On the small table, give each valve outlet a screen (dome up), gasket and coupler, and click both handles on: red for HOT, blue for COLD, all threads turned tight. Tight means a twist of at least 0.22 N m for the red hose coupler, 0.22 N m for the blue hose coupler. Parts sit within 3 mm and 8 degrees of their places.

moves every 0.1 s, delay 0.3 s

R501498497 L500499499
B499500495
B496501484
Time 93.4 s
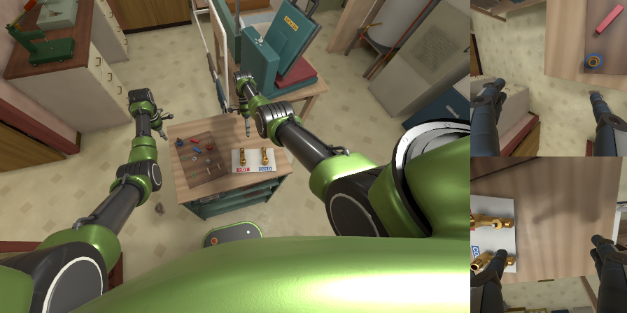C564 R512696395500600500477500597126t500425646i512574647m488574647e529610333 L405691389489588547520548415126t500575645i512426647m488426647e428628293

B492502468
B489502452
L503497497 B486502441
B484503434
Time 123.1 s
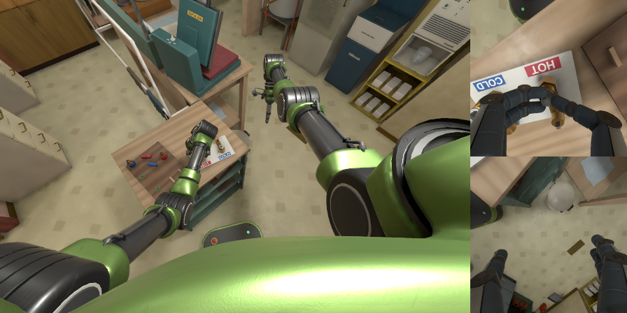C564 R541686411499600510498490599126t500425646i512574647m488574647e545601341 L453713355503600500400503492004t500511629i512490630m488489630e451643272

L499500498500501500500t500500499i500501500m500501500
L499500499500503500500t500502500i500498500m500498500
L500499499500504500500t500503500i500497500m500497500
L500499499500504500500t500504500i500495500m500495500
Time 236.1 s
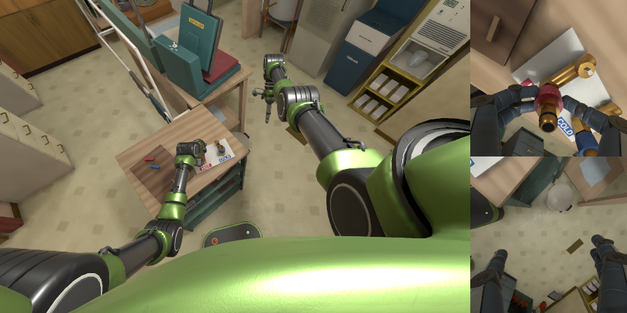C564 R540686411499600510498490599126t500425646i512574647m488574647e545601341 L454723355501600499526500596029t500525630i512479631m488479631e443650253

L499499499501548500500
L500499499501559499500
L500499499501566499500
L500499499501570498500
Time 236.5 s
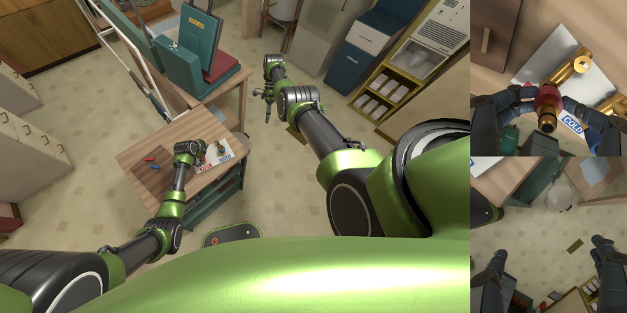C564 R540686411499600510498490599126t500425646i512574647m488574647e545601341 L454723355500600498551501586027t500523628i512479630m488479630e442649256

L500499499500571498500
L500499499500572498500
L500499499500572498500
L500499499500572499500
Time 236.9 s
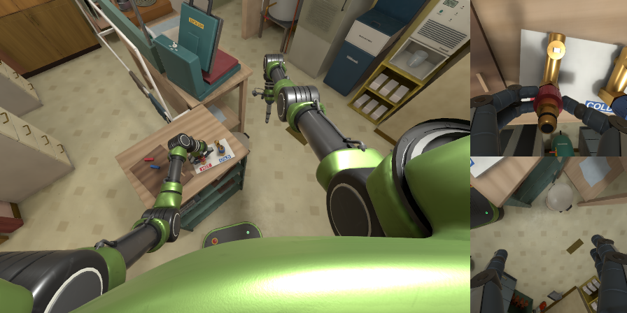C564 R540686411499600510498490599126t500425646i512574647m488574647e545601341 L454723355499600499594502533027t500523628i512479631m488479630e441646267

L499499499499571499500
L499499499499571499500
L499499498499571500500
L499498498499572500500
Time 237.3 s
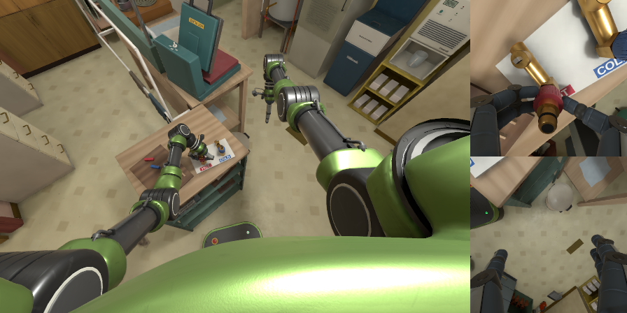C564 R540686411499600510498490599126t500425646i512574647m488574647e545601341 L454723355499600501590501457027t500523628i512479630m488479630e441638282

L499498498499572500500
L499498498498572501500
L499498498499572501500
L499498499499572501500
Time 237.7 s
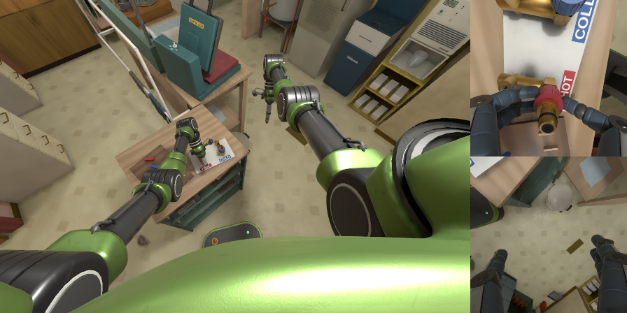C564 R540686411499600510498490599126t500425646i512574647m488574647e545601341 L454723355500600501534501406027t500523628i512479630m488479630e445630292

L499499499499572501500
L499499499500572502500
L499499499500572502500
L499499499501572502500
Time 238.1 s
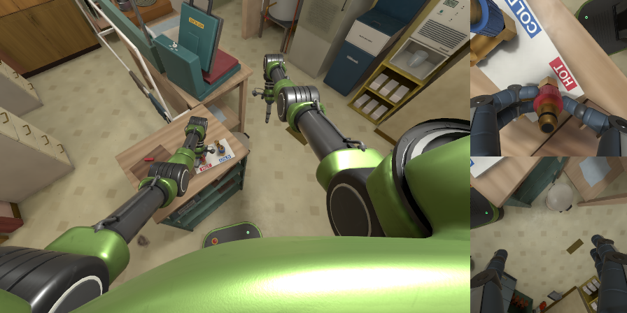C564 R540686411499600510498490599126t500425646i512574647m488574647e545601341 L454723355501600501458501409027t500523628i512479631m488479630e451631291

L499499499501572502500
L499498499501572502500
L499498499501572502500
L499498499501572502500
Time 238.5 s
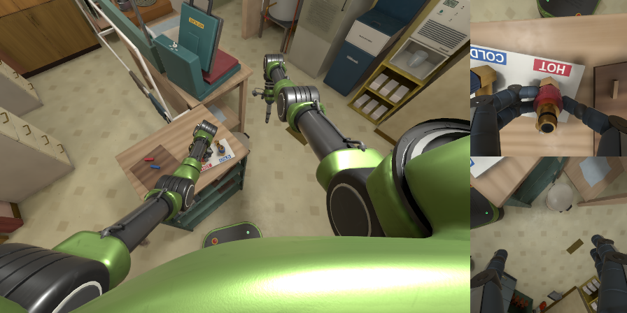C564 R540686411499600510498490599126t500425646i512574647m488574647e545601341 L454723355502600500407502464027t500523628i512479631m488479630e452639278

L500499499502573502500t500490496i500509496m500509496
L500499499502572501500
L500498499503571501500
L499498499503569500500
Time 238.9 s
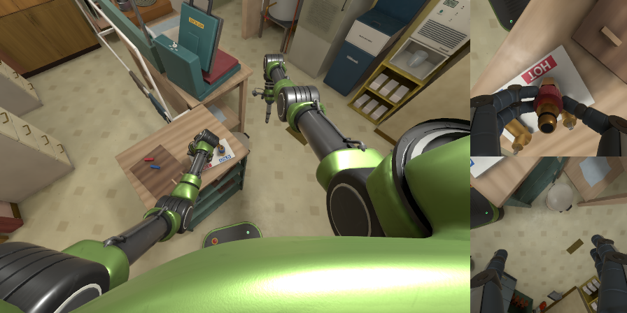C564 R540686411499600510498490599126t500425646i512574647m488574647e545601341 L454723355502600499408502540027t500523628i512479631m488479631e450646264

L499498499503561500500
L499498500503550500500
L499498500503534500500
hold
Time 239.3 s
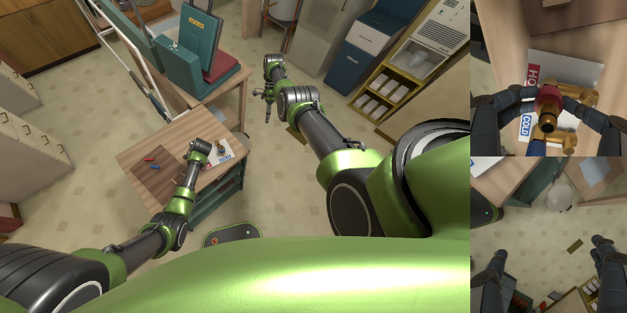C564 R541686411499600510498490599126t500425646i512574647m488574647e545601341 L454723354501600498462503592027t500524629i512480631m488479631e446650254

hold
hold
hold
hold
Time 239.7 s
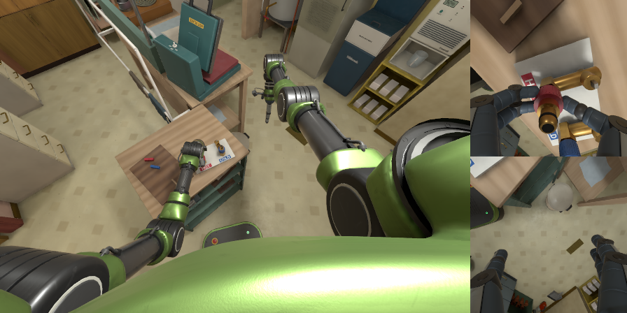C564 R540686411499600510498490599126t500425646i512574647m488574647e545601341 L454723355501600499498501600027t500524629i512479631m488479631e444650253

L500499499501499500500t500491497i500507497m500507497
L500498499501497500500t500497499i500503499m500503499
L500499499501496500500t500501500i500499500m500499500
L500499499500496500500t500502500i500498500m500498500
L500499499500496500500t500503500i500497500m500497500
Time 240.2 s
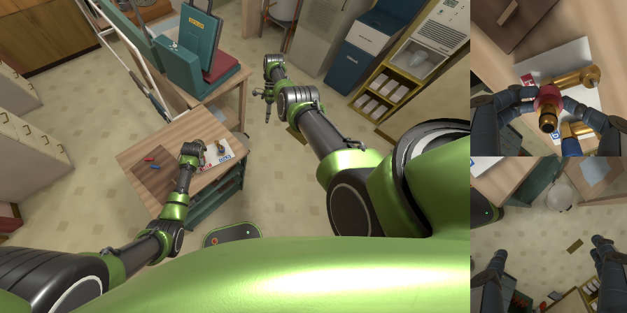C564 R540686411499600510498490599126t500425646i512574647m488574647e545601341 L454723355501600500498500600028t500524629i512479631m488479631e444650253

L499499499500495500500t500503500i500497500m500497500
L499499499500492500500i500497500
L499498499500487500500t500501500i500497500m500497500
L500498499500477500500
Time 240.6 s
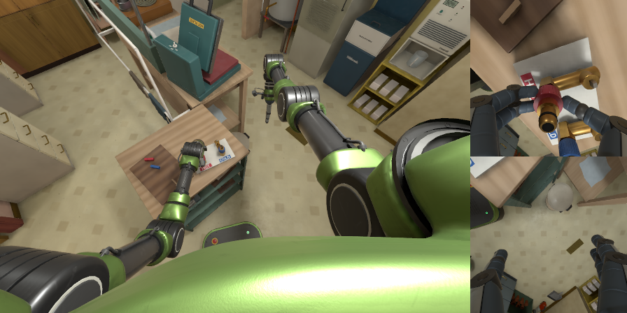C564 R540686411499600510498490599126t500425646i512574647m488574647e545601341 L454723355501600500494500600033t500526629i512477631m488477631e445650253

L500498499500466500500
L500498498500453501500
L499498499500441501500
L499498500501434501500
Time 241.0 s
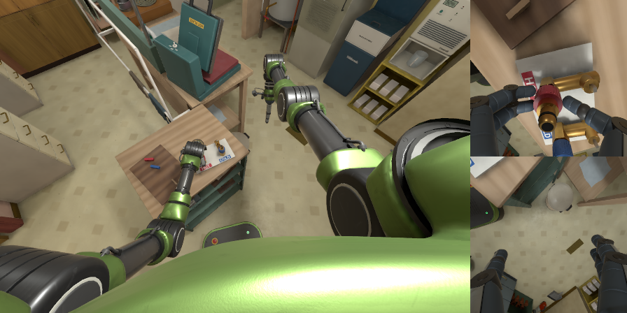C564 R540686411499600510498490599126t500425646i512574647m488574647e545601341 L454723355501600500477501597037t500528629i512474631m488474631e445650254

L499499500501430501500
L499499500501429501500
L499498500500428501500
L499498500500428501500
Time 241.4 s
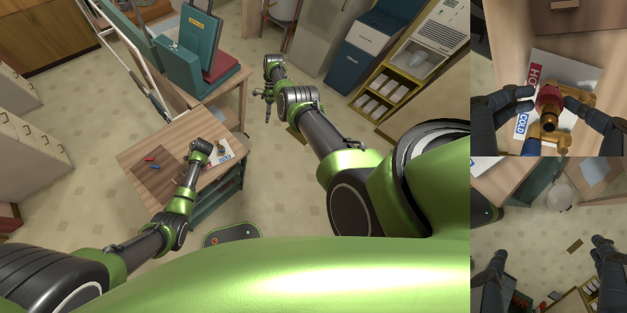C564 R540686411499600510498490599126t500425646i512574647m488574647e545601341 L454723354501600499425501566038t500528629i512473631m488473631e449647262

L499498499500429501500
L499498498499429501500
L499498498499429501500
L499498498499429501500
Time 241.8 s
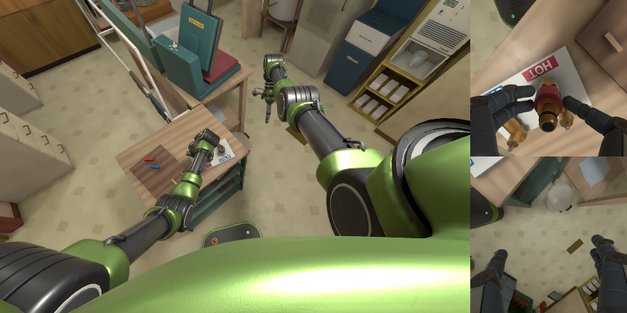C564 R540686411499600510498490599126t500425646i512574647m488574647e545601341 L454723355501600501400501493038t500528629i512473631m488473631e452641276

L498498498499429500500
L498497498499429500500
L498497497499429500500
L499497497499429500500
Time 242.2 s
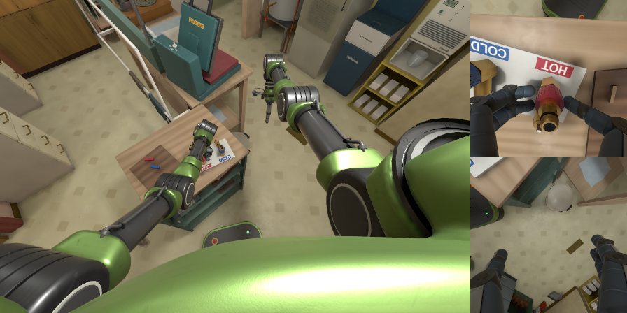C564 R540686411499600510498490599126t500425646i512574647m488574647e545601341 L454723355500600501433501425038t500528629i512473631m488473631e452632290

L499498497499429500500
L499498497500429499500
L499499498500428499500
L499499497500428499500
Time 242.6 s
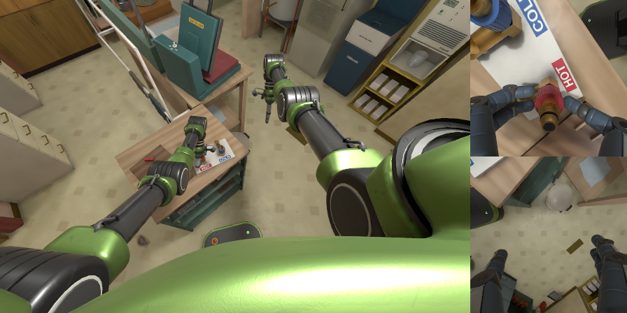C564 R540686411499600510498490599126t500425646i512574647m488574647e545601340 L454723355499600501505501400038t500528629i512473631m488473631e446629293

L500498498499429499500
L500498497500429499500
L500498498500429499500
L501499497500429499500
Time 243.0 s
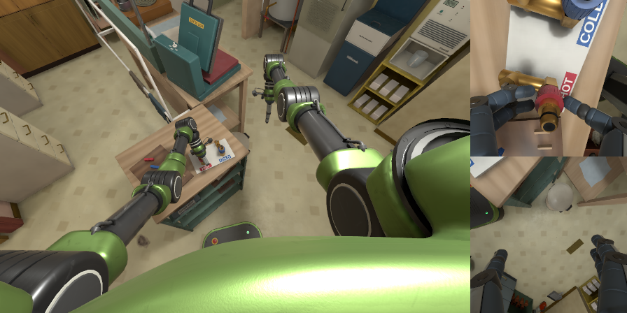C564 R541686411499600510498490599126t500425646i512574647m488574647e545601341 L454723355499600500574501433038t500528629i512473631m488473631e441637283

L501499498500429499500
L500499498501429499500
L500499498501429499500
L500499498501430499500
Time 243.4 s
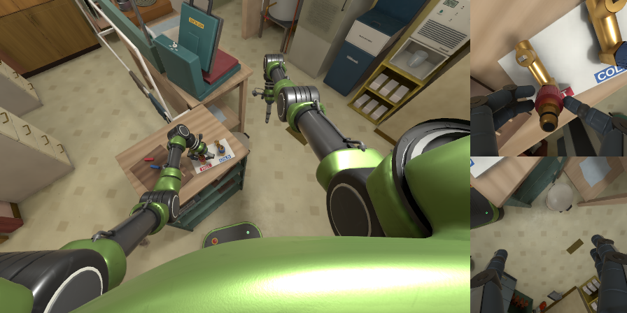C564 R541686411499600510498490599126t500425646i512574647m488574647e545601341 L454723355499600499600501504038t500528629i512473631m488473631e441645269

L501498499502432499500
L501498500502440500500
L501498500502450500500
L501499501502467500500
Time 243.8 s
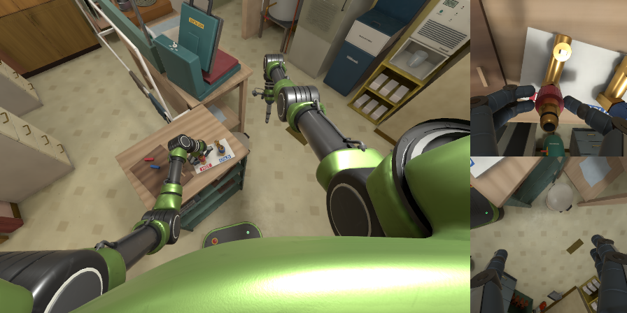C564 R540686411499600510498490599126t500425646i512574647m488574647e545601341 L453723355500600498568502573038t500528629i512473631m488473631e442649256

L501499500
L501499499501492500500
hold
hold
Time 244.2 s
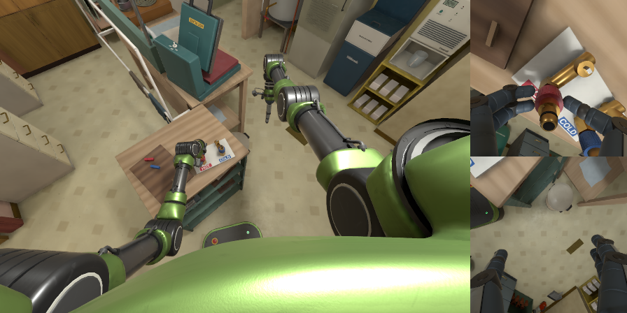C564 R540686411499600510498490599126t500425646i512574647m488574647e545601341 L453723355500600500524500597038t500528629i512473631m488473631e443650253

hold
hold
L499500499500502500500t500497500i500504499m500504499
L499500500500503500500t500495500i500506499m500506499
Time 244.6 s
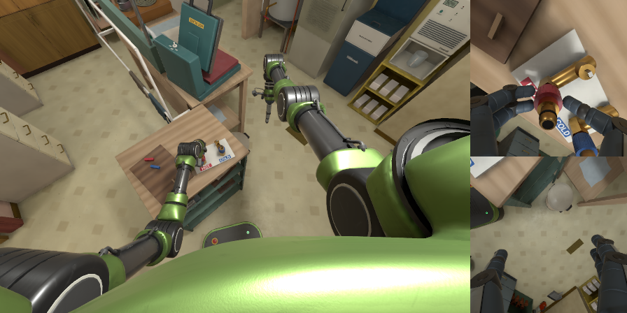C564 R540686411499600510498490599126t500425646i512574647m488574647e545601341 L454722355500600500519500598038t500528629i512473631m488473631e444650252

L499500500500504500500
L499500499500504500500t500500501i500505500m500505500
L499500499500505499500t500496498i500503499m500502499
L499500499500506499500t500488493i500509496m500508496
L500500500500509500500t500480487i500514493m500514493
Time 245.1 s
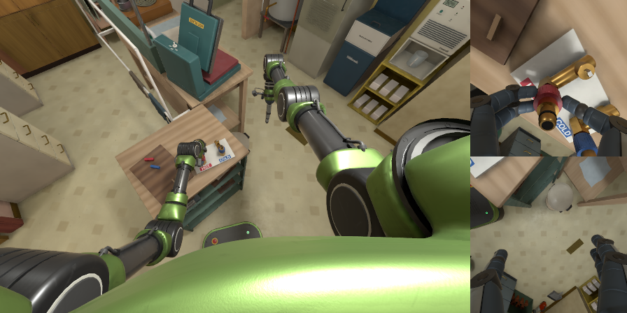C564 R540686411499600510498490599126t500425646i512574647m488574647e545601341 L454723355500600500522500597030t500525630i512477631m488477630e444650253

L500499499500513500500t500479486i500515492m500515492
L500499499500523500500t500479487i500516492m500516493
L499499499501534500500t500480488
L499499499501548499500
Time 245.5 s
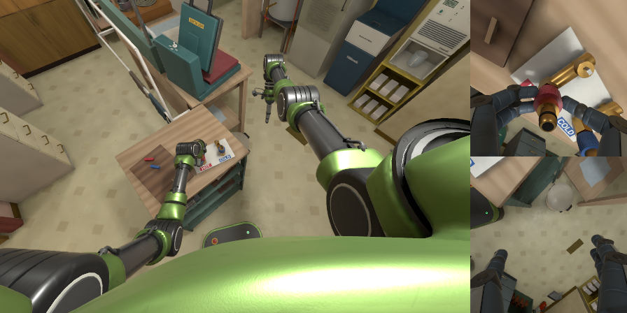C564 R540686411499600510498490599126t500425646i512574647m488574647e545601341 L454723355500600499530500595028t500523628i512478630m488478630e443650253

L499499499501560499500
L499499499501568498500
L499499499501572498500
L499499499501574498500
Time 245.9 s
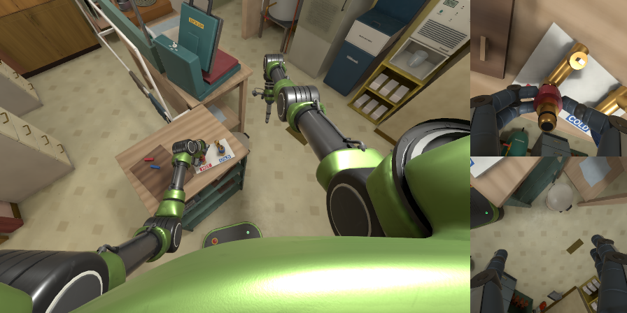C564 R540686411499600510498490599126t500425646i512574647m488574647e545601341 L454723355499600498563502578027t500523628i512478630m488479630e442649258

L499499499500574498500
L499499499500574498500
L499499499499573498500
L499499499499573498500
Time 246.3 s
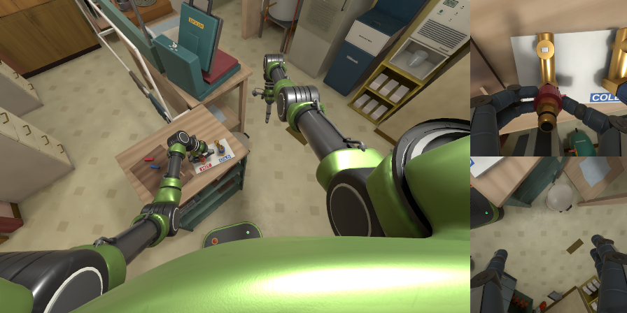C564 R540686411499600510498490599126t500425646i512574647m488574647e545601341 L454723355498600499599502511027t500523628i512478630m488479630e440644271

L499499499498573498500
L499499499498574499500
L499499499498574499500
L499498499498574500500
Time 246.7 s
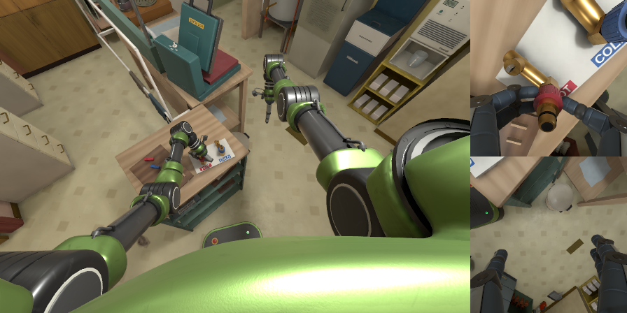C564 R540686412499600510498490599126t500425646i512574647m488574647e545601341 L454723355498600501578502437027t500523628i512478630m488479630e442636286

L499498499498574500500
L499498499498574500500
L499498499499574501500
L499498499499574501500
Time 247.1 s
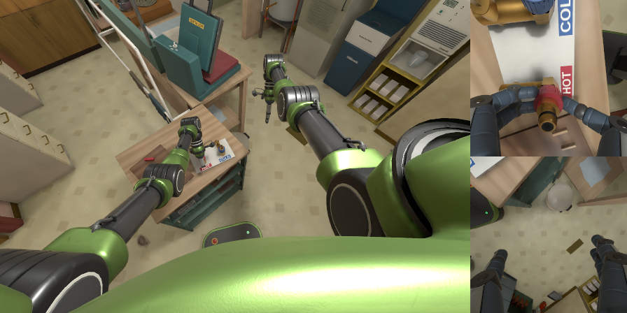C564 R540686412499600510498490599126t500425646i512574647m488574647e545601341 L454723355500600502509502400027t500523628i512479630m488479630e447629294

L499498499499574502500
L499499499499574502500
L499499499500574502500
L499499499500574502500
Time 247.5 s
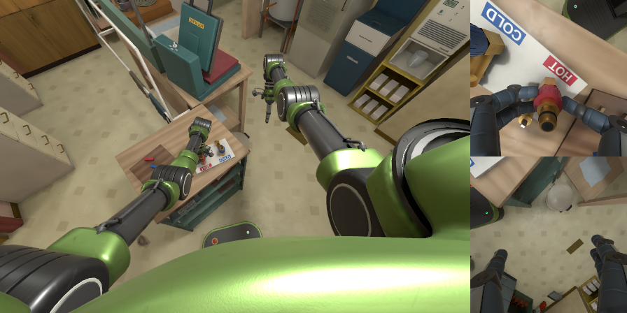C564 R540686411499600510498490599126t500425646i512574647m488574647e545601341 L454723355501600501435502424027t500523628i512478630m488479630e452634287

L499498499500572502500t500481489m500516492
L499498499501565503500
L499498499501556502500
L499498500502544502500t500482491m500515493
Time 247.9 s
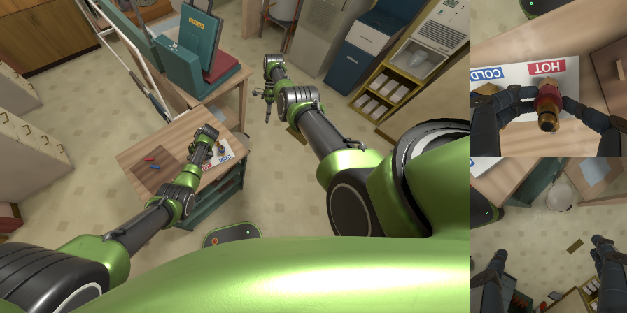C564 R540686411499600510498490599126t500425646i512574647m488574647e545601341 L454723355502600500400502494027t500523628i512478630m488479630e452643273

L499498500501534502500
L499498499501527501500t500485493i500513493m500512494
L499498499501524501500t500487494i500512494m500511495
L499498499501523501500t500485493i500513493m500512494
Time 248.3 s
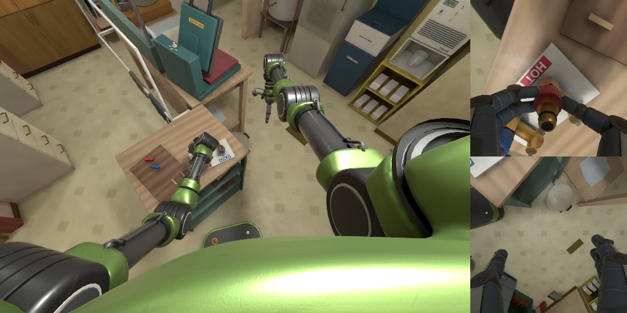C564 R540686411499600510498490599126t500425646i512574647m488574647e545601341 L454723355501600499414501551027t500523628i512478630m488479630e449647263

L499498499501523500500t500483491i500515492m500514493
L499499499501524500500t500481489i500516491m500515492
L499498499501523500500t500480489i500517491m500516492
L499498499501519500500t500481489
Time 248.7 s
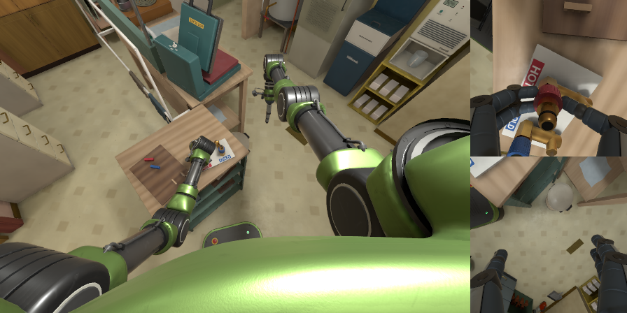C564 R540686411499600510498490599126t500425646i512574647m488574647e545601341 L454723355500600500431501572028t500523628i512478630m488479630e448648259

L499498499501514501500
L499498499501510501500
L499499499500499500500
hold
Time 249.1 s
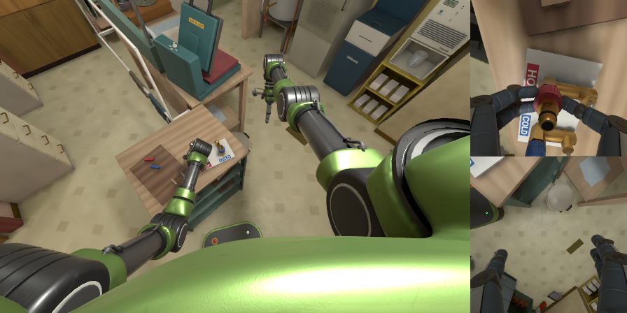C564 R540686411499600510498490599126t500425646i512574647m488574647e545601341 L454723355501600500449501586027t500523628i512478630m488479630e446649256

hold
hold
hold
L500499499501507500500
